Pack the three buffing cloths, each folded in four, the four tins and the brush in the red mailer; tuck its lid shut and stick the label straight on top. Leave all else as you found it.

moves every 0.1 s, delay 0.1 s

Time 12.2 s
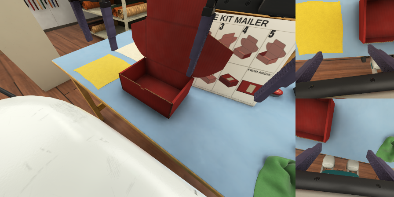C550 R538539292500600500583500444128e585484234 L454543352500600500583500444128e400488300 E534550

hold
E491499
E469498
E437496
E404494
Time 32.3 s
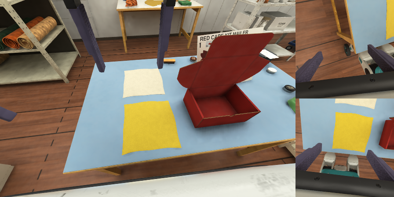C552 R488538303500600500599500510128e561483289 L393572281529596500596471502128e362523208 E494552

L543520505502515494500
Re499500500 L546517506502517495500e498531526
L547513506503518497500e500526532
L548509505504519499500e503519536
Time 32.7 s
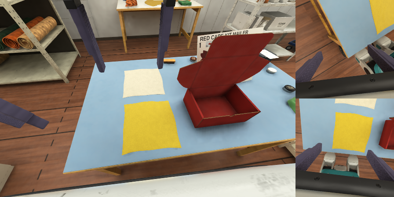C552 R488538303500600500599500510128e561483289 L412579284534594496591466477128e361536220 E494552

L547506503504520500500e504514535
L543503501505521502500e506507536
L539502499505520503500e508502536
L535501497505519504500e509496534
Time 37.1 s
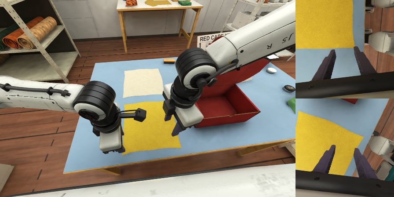C552 R521602288500600500527500404044e584493291 L474610278500600500519500402044e399541283 E494552

R507535484500511500492e500530517 L514514499500505500492
R504526489500509501500e501524512 L511510500500503500500
R502517493500506501500 L506507499
R501507496 L502503500500501499500
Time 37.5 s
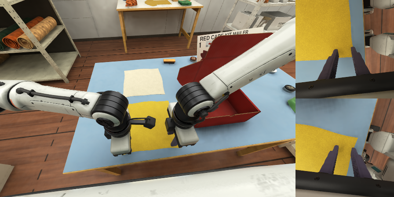C552 R523614283500600500514500401036e583502296 L479614278500600500514500401036e404544285 E494552

hold
R500500500
hold
R500501500 L500501500
R500505500 L500505500
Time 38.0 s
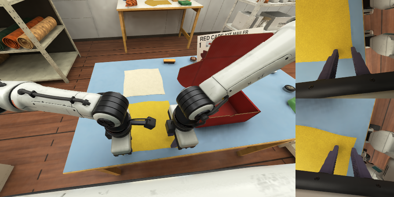C552 R524615283499600500514500401036e583503297 L479615278500600500514500401036e404545285 E494552

R500509500e501513505 L500509500
R500509500e503516505 L500509500
R500508501e503514504 L500508500
R500506501e501509502 L500506499
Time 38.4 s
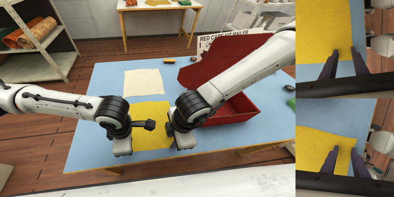C552 R523619283500600500514500401036e584508299 L479619278500600500514500401036e404547285 E494552

R500504500 L500504500
L500502500
R501502500500500500495 L500502500500500500495
hold
hold
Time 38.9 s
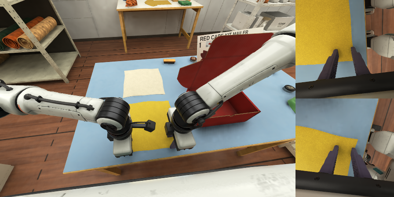C552 R524619283499600500514500401036e584509299 L479619278500600500514500401036e404547285 E494552

hold
hold
hold
hold
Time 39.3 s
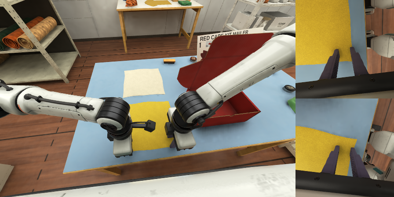C552 R524619283499600500514500401031e584509299 L479619278500600500514500401031e404547285 E494552

hold
R500502500500500499495 L500502500500500500495
hold
R500502500500500500500
hold
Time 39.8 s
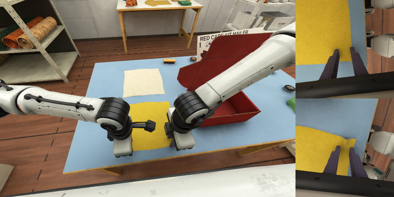C552 R524619283500600500514500401026e583509299 L479619278500600500514500401029e404547285 E494552

hold
hold
R500502500500500500495 L500502500500500500495
hold
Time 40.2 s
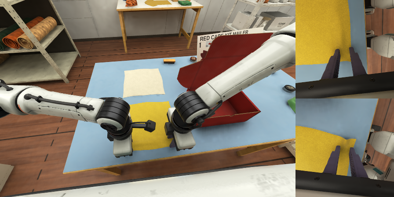C552 R524619283500600500514500401026e583509299 L479619278500600500514500401022e404547285 E494552

L500502500500500500497
hold
hold
hold
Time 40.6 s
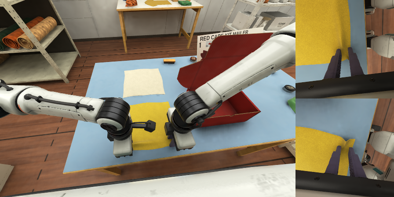C552 R523619283500600500514500401021e583509299 L479619278500600500514500401020e404547285 E494552

R501502500500500500495 L499502500500500500497
hold
R501502500500500500497 L499502500500500501497
hold
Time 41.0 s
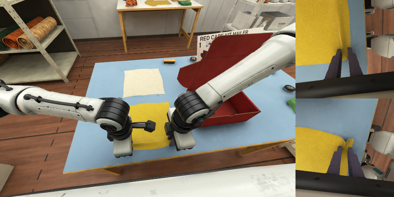C552 R524619283500600500514500401015e583509299 L479619278500600500513500401014e404547285 E494552

hold
R500502501500500500493 L500502500500500500493
R501502501500500500493 L500502500500500500493
R501503500500500500495 L499502500500500500495
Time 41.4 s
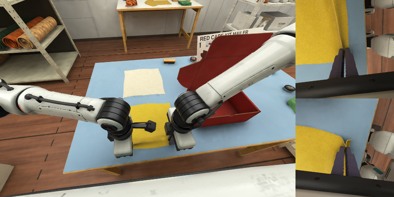C552 R523619283500600500514500401005e584509299 L479619278500600500513500401005e405547285 E494552

hold
hold
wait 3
R501496499 L499495500
R501489499 L499488500
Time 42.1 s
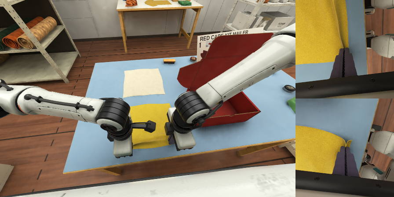C552 R523619283499600500514500401002e584509299 L479619278500600500513500401002e404547285 E494552

R501482499 L500482500
R501477499 L500478499
R501475499 L500475498
R500474499 L499474498
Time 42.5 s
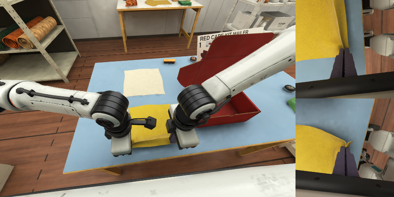C552 R524610282499600500514500401002e588503295 L479610277500600501514501401002e404542286 E494552

R500474499 L499474499
R501474498e506484489 L500474499
R501475499e505485489 L500475499
R500477499e505488490 L500477499
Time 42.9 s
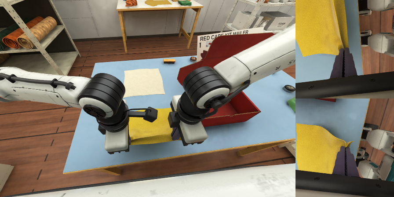C552 R524599282499600500514500401002e591497290 L479599277500600501514501401002e405535286 E494552

R500481500 L500481499
R501485500 L500485499
R501492499 L500491499
L500497500
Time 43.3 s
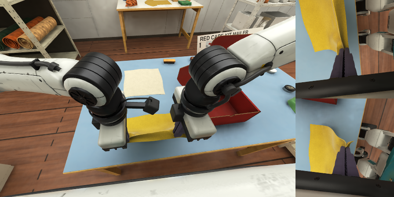C552 R524591282499600500514500401002e593494287 L479591276500600500514500401002e405531287 E494552

R500500500
hold
hold
hold
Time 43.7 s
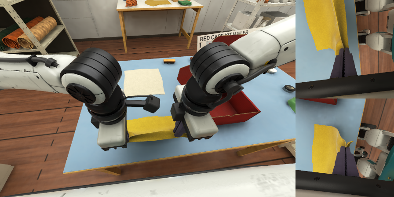C552 R524591281500600500514500401002e593494287 L479591277500600500514500401002e405531287 E494552

hold
hold
hold
hold
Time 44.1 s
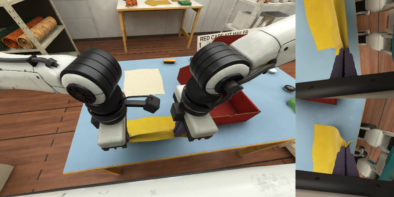C552 R524591281499600500514500401002e593494287 L479591276500600500514500401002e405531287 E494552

hold
hold
hold
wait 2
R501506502498500499500 L500506502498500500500
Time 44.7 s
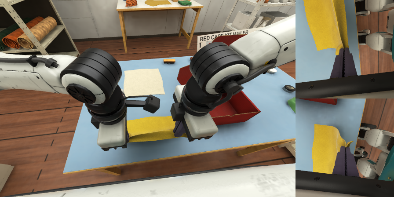C552 R524591281499600500514500401002e593494287 L479591276500600500514500401002e405532287 E494552

R501513504496500499500 L500513503496500500500
R500519506494500499500 L499519505494500499500
R500521507493500499500 L500522507493500499500
R500519508493500499500 L499520509493500499500
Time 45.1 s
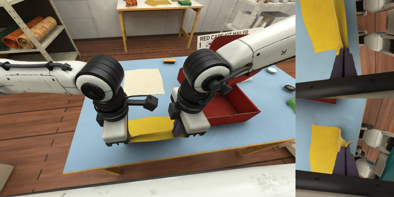C552 R524598284501600491514491401002e592500292 L479598279501600492514492401002e404537286 E494552

R500516510493500499500 L499516510493500499500
R500514512493500499500 L499513511492500499500
R500512514493500499500 L499512513492500499500
R500511514492500499500 L499511515493500499500
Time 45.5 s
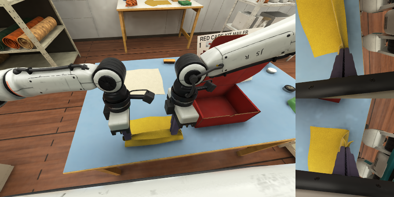C552 R524604289502598480514480403002e590507296 L479604284503598480513479403002e403543285 E494552

R499511515492500499500 L498511515493500499500
R499512517492500498500 L498512516492500499500e504506501
R499513518492500498500 L499513517492500499500e508505503
R499513518492500499500 L499513518492500499500
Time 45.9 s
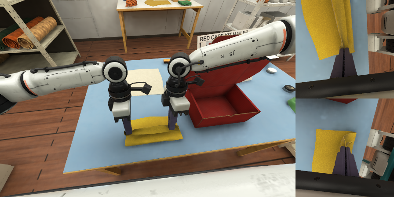C552 R523610296504594467513467407002e586515300 L479610291505595468513467406002e405546285 E494552

R499512517493500499500 L499512517492500499500
R499509514494500499500 L499510514494500499500
R499507510496500499500 L499507510496500500500
R499504505 L499503505
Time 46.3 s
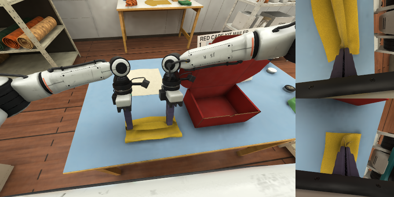C552 R522614302505591458513458410002e581521302 L478614297506591458512458410002e410549287 E494552

hold
R500500500500500500500 L500500500
Re498496500
hold
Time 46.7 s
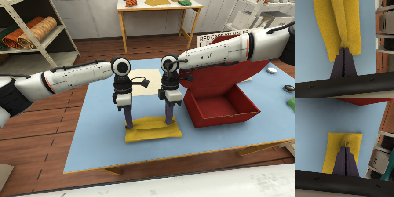C552 R522614302505591458513458410002e580521303 L478614297506591458512458410002e410549287 E494552

hold
R500500499500500500514 L500500499500500500514
hold
R501500499 L500501499
